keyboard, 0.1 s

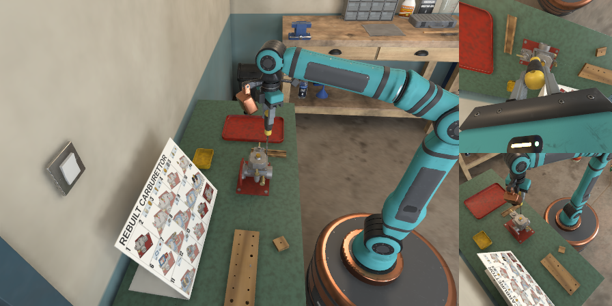R 113 585 839, 0 100 0, 36 0 -93, 31. Camera 871, -3 66 75, 100 4 0

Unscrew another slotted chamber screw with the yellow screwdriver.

> q12 x9
